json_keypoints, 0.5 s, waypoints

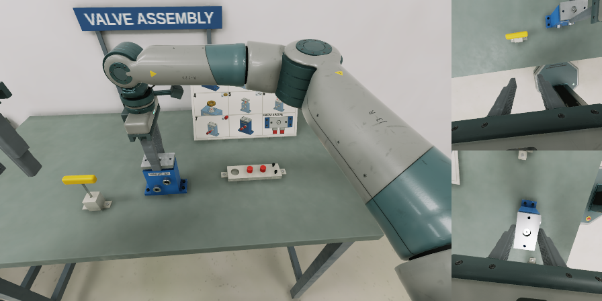R 566 140 138, 0 -1 -100, -100 3 0, 50. L 406 323 296, 0 0 -100, -2 -100 0, 48. Camera 138 -6 558, 72 -8 -69, -10 -99 0
{"right": {"points": [565.8, 140.8, 257.8, 600.6, 139.0, 137.8, 530.8, 140.9, 137.8]}, "left": {"points": [406.3, 322.7, 416.0, 405.6, 288.5, 296.0, 407.2, 356.9, 296.0]}}

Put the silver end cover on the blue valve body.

{"right": {"points": [565.7, 141.3, 249.5, 608.1, 139.3, 129.5, 523.2, 141.6, 129.6]}, "left": {"points": [406.1, 322.6, 416.0, 405.3, 288.7, 295.9, 406.9, 357.0, 296.1]}}
